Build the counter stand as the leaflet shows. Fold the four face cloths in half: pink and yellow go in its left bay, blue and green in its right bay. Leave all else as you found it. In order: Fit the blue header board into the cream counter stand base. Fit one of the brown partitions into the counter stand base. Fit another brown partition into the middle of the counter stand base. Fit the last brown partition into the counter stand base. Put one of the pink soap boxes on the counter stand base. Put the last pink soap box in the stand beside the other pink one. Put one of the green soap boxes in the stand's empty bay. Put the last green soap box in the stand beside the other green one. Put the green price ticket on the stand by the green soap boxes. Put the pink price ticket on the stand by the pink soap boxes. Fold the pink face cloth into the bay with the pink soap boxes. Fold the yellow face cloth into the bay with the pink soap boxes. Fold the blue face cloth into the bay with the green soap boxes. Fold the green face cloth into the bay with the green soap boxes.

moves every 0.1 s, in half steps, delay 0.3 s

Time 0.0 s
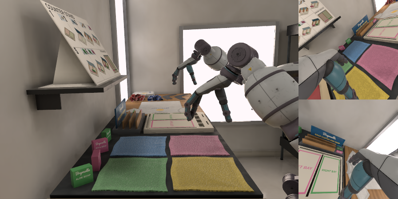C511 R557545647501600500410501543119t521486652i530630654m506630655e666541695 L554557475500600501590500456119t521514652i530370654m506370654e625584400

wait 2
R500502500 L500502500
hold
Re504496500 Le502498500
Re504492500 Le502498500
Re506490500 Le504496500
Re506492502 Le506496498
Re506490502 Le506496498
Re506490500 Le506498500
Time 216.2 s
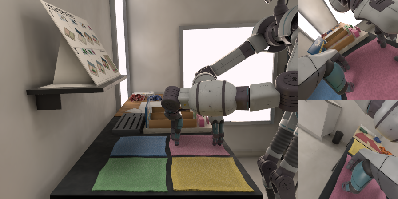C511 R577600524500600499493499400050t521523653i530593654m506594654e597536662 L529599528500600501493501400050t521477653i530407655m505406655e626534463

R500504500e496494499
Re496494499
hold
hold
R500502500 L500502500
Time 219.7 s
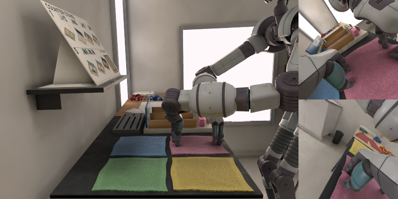C511 R577601524500600498493498400024t521532653i530576655m506577655e597536662 L530600529500600501493501400025t522465654i530419656m506421655e626534463

Rt501507500i500494500m500494500 Lt500493499i500508499m500506499
Rt501507500i500494500m500494500 Lt499493499i500508499m500506499
Rt501508499i500493499m500494499 Lt499494499i500508499m500505499
Rt500509499i499492498m500494499 Lt499495500i500503499m500505500
Rt500509499m500494500 Lt500495500m500504500
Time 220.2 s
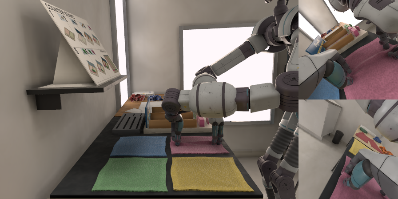C511 R577601524500600498493498400011t521537654i530569656m506569655e597536662 L530600529500600501493501400009t522457653i530427655m506430654e625534463

Rt500504499i500496499m500498500 Lt500494500m500505500
Rt501512497i500493498m500497498 Lm500506499
Rt502519494i499489496m501494496 Lt500498499m500506499
Rt502524493i499486495m501493497 Lt500490497i500507498m500504498
Lt501483494i500511496m500505497
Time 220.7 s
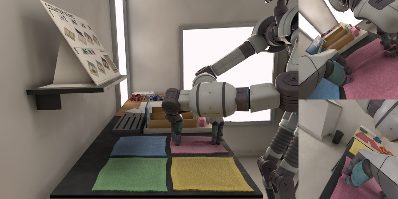C511 R577601524500600499493499400003t521540654i530564655m506564655e596536662 L530600529500600501493501400003t522455655i530427655m506434655e626534462

Lt502477492i499514495m501506496
Rt502523493i499487495m500493497
hold
Lt501479493
Rt502524493
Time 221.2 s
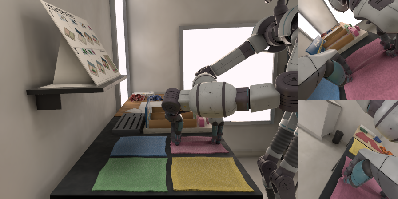C511 R577601524500600499493499400001t521541654i531561655m506563655e596536662 L530600528500600501493501400000t522453654i530431654m506436654e626534462

hold
Rt502524492
Rm501493497
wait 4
R500502500 L498502498
R500498500 L498498498
R500490500 L498492500
R500484500 L498486500
R500480500 L500480500
R500480500 L500478498
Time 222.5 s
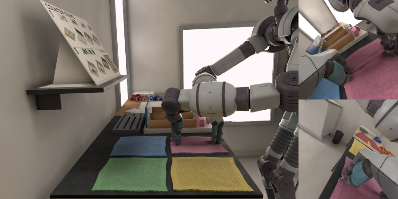C511 R577600524500600499493499400000t521541654i531561655m506563655e596535662 L530600528500600501493501400000t522452654i529431654m506435655e625534462

R500474498 L500474500
R500468498 L500468500
R500462500 L500460500
R502458502 L500458500
R502456500 L500456500
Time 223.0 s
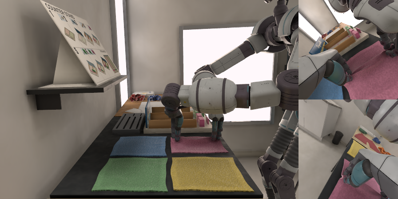C511 R577594524500600498493498400000t521541654i531561654m506563655e595533663 L530593528500600501493501400000t522451654i529431654m506435654e625532461

R500454500 L500454500
R500456500e486472501 L500454500
R500454500 L500456500
R502456500 L500456500
R500456500 L500456500e496480491
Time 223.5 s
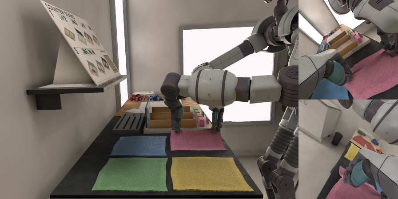C511 R577581524500600498493498400000t521541654i531561654m506563655e592528664 L530581528500600501493501400000t522451654i529431654m506435654e625528459

R500456500 L498454500
R500454498 L498454500
R502454500 L500456500
R500454500 L500454500
R500454500 L500454500
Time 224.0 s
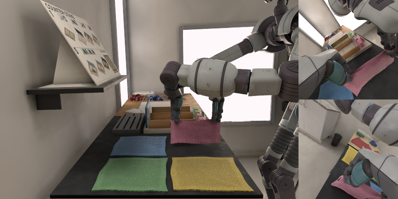C511 R577571524500600498493498400000t521541654i531561654m506563655e589522664 L529570528500600501493501400000t522451654i529431654m506435654e624523457

R500456500 L500456500
R502460500 L500460500
R500466500 L500464500
R500476500 L500474500
R500484500 L500484500
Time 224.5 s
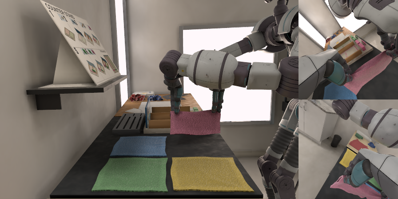C511 R577560524500600498493498400000t521541654i531561654m506563655e587517664 L530559528500600501493501400000t522451654i529431654m506435654e622520456

R500492500
hold
hold
hold
hold
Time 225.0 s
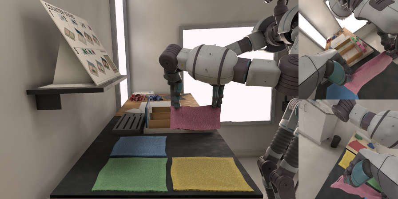C511 R577556524500600499493499400000t521541654i531561654m506563655e586515663 L530555528500600501493501400000t522451654i529431654m506435654e622519456

hold
hold
hold
hold
hold
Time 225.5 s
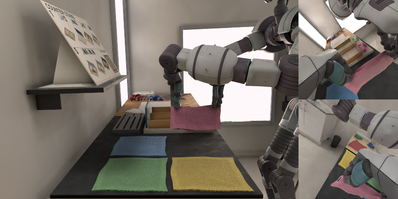C511 R577556524500600499493499400000t521541654i531561654m506563655e586515663 L530555528500600501493501400000t522451654i529431654m506435654e622519456

hold
hold
hold
hold
hold
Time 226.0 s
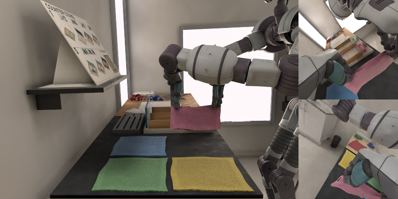C511 R577556524500600499493499400000t521541654i531561654m506563655e586515663 L530555528500600501493501400000t522451654i529431654m506435654e622519456

R494498509 L492498510
R486496521 L486496519
R477494536e501488533 L477494536
R471494545e502486538 L471492545
R468494550 L466492550
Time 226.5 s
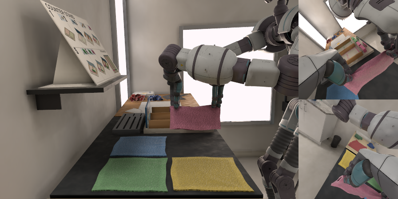C511 R575556527500600499493499400000t521541654i531561654m506563655e587515665 L528555531500600501493501400000t522451654i529431654m506435654e620519457

R468494550 L465492548
R468494550 L467492548500498502500
R468492550 L467492548e465496536
R468492550 L467492548e463494536
R468492550 L468490550
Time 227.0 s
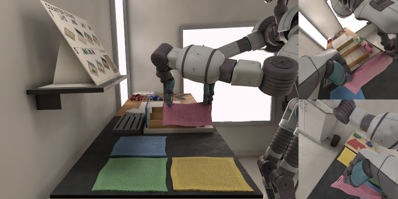C511 R568554538500600498493498400000t521541654i531561654m506563655e588513675 L520553542500600501493501400000t522451654i529431654m506435654e611520466

R468494550 L468494550
R468492550 L466492550
R468492550 L468490550
R471494549 L471492549
R478496550e510488537 L480496549
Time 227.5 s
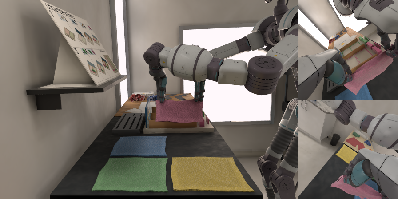C511 R559552550500600498493498400000t521541654i531561654m506563655e590511685 L512551554500600501493501400000t522451654i529431654m506435654e601519477

R484496550 L486496550
R490496551 L494498548
R498498549 L500498549
R502498549 L502498547
R504500548 L504500546
